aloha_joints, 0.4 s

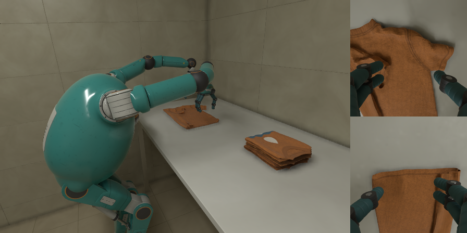R joints 124 32 -78 61 99 -93 -124, 595 1 110, -1 0 -100, -100 0 1, 78, tips 0 -48 146, 12 47 147, -12 47 147. L joints 129 58 -110 53 -61 83 -2, 662 309 108, 0 1 -100, 95 -31 0, 79, tips 0 49 145, 12 -47 147, -12 -47 147. Torso joints 374. Base. Camera -22 -993 490, 36 87 -34, 91 -40 -5
[2.252, 1.012, -1.912, 0.925, -1.068, 1.442, -0.028, 0.62, 0.000, 0.049, 0.145, 0.012, -0.047, 0.147, -0.012, -0.047, 0.147, 2.157, 0.554, -1.363, 1.065, 1.730, -1.624, -2.161, 0.62, 0.000, -0.048, 0.146, 0.012, 0.047, 0.147, -0.012, 0.047, 0.147, 0.374, 0.000, 0.000, 0.000]

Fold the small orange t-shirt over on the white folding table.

[2.253, 1.013, -1.912, 0.927, -1.068, 1.442, -0.027, 0.63, 0.000, 0.049, 0.145, 0.012, -0.047, 0.147, -0.012, -0.047, 0.147, 2.157, 0.555, -1.362, 1.068, 1.730, -1.624, -2.160, 0.63, 0.000, -0.049, 0.146, 0.012, 0.047, 0.147, -0.012, 0.047, 0.147, 0.374, 0.047, 0.000, 0.000]
